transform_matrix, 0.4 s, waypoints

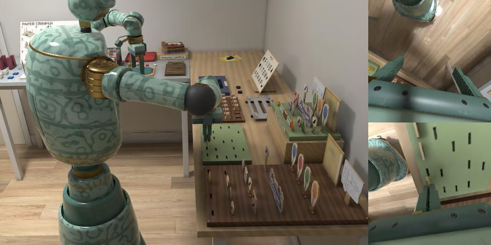R 434 -240 60, 0 -1 -100, 91 -42 0, 3. L 320 222 220, 0 0 -100, 0 100 0, 110. Base. Camera -122 -1271 748, 36 81 -47, 91 -42 -2
right matrix: 0.418 0.908 -0.003 0.434 0.908 -0.418 -0.013 -0.240 -0.013 0.003 -1.000 0.060; gripper: 0.003
left matrix: -1.000 0.000 -0.001 0.320 0.000 1.000 0.001 0.222 0.001 0.001 -1.000 0.220; gripper: 0.110
base: 0.000 0.000 0.000

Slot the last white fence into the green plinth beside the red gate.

right matrix: 0.419 0.908 0.003 0.444 0.908 -0.419 -0.008 -0.220 -0.006 0.006 -1.000 0.049; gripper: 0.000
left matrix: -1.000 0.000 0.000 0.319 0.000 1.000 0.000 0.222 0.000 0.000 -1.000 0.220
